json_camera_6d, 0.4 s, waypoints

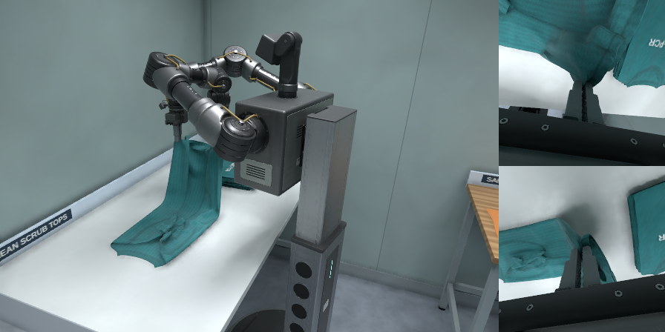R -309 -118 1592, -3 93 38, 37 -34 86, 5. L -114 -82 1520, 2 86 51, 36 -48 80, 3. Base. Camera 1598, 3 -92 -39
{"right": {"position": [-0.309, -0.118, 1.592], "rotation": [-0.929, -0.166, 0.330, 0.368, -0.342, 0.865], "gripper": 0.005}, "left": {"position": [-0.114, -0.082, 1.520], "rotation": [-0.931, -0.168, 0.323, 0.364, -0.479, 0.799], "gripper": 0.003}, "base": [0.000, 0.000, 0.000]}

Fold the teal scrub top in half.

{"right": {"position": [-0.330, -0.103, 1.542], "rotation": [-0.929, -0.167, 0.330, 0.365, -0.274, 0.890], "gripper": 0.007}, "left": {"position": [-0.136, -0.066, 1.469], "rotation": [-0.931, -0.167, 0.323, 0.363, -0.488, 0.794], "gripper": 0.005}, "base": [0.000, 0.000, -0.001]}
